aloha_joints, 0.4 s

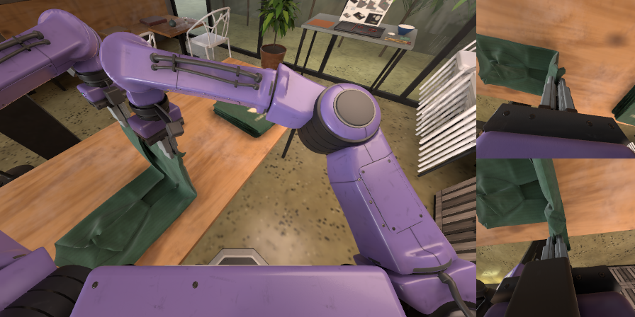R joints 115 -13 93 67 -24 -116 66, 384 178 259, -6 4 -100, 81 -58 -7, 6. L joints 135 56 58 90 -23 -125 -53, 503 347 260, -6 4 -100, 81 -58 -7, 8. Torso joints 685. Base. Head 0 54. Camera 123 0 591, 58 0 -81, 0 -100 0
[2.355, 0.976, 1.007, 1.574, -0.402, -2.187, -0.920, 0.08, 2.004, -0.220, 1.615, 1.168, -0.417, -2.026, 1.150, 0.07, 0.685, 0.000, 0.000, 0.000, -0.001, 0.949]

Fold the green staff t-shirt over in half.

[2.280, 0.844, 1.045, 1.466, -0.396, -2.138, -1.000, 0.06, 2.014, -0.141, 1.583, 1.218, -0.407, -2.014, 1.176, 0.06, 0.685, -0.005, 0.000, 0.065, -0.001, 0.948]
